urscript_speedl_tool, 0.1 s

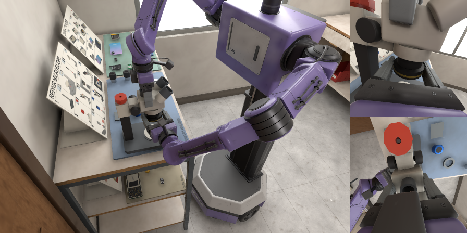R -106 543 662, 0 100 0, -26 0 96, 72. L -88 638 667, -44 0 90, 90 0 44, 71. Base. Camera 1607, 0 70 72, 100 0 0

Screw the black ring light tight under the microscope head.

speedl(in_tool([0.000, 0.000, 0.000, 0.00, 0.00, 0.00]), a=5) # right
rq_move(87) # right
speedl(in_tool([0.000, -0.001, 0.006, 0.73, 0.01, 0.00]), a=5) # left
rq_move(73) # left
set_base([0.000, 0.000, 0.00])
